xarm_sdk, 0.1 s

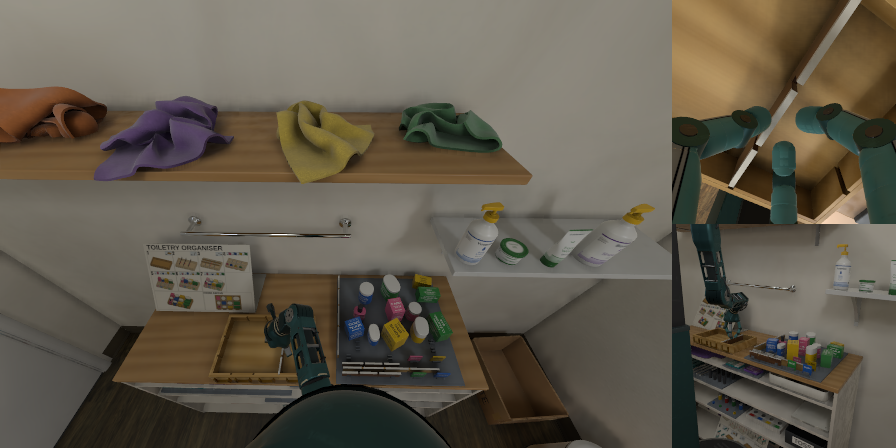R 377 235 64, 1 4 -100, 16 -99 -4, 22, tips 0 -20 152, 16 9 152, -17 10 153. Base. Head 8 44. Camera 112 12 943, 71 10 -69, 14 -99 0
arm.set_servo_cartesian([377.4, 235.0, 64.0, -177.9, -1.1, 9.1])
arm.set_gripper_position(127)
arm.move_thumb(0.0, -19.8, 152.4)
arm.move_index(16.4, 9.5, 152.4)
arm.move_middle(-16.8, 9.7, 152.6)
base.move(0.0, 0.0, 0.0)
head.move(8.0, 43.9)

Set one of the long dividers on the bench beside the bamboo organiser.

arm.set_servo_cartesian([378.8, 214.6, 70.8, -178.1, -4.7, 19.6])
arm.set_gripper_position(118)
arm.move_thumb(0.0, -18.9, 152.4)
arm.move_index(15.5, 9.6, 152.4)
arm.move_middle(-16.7, 9.3, 152.6)
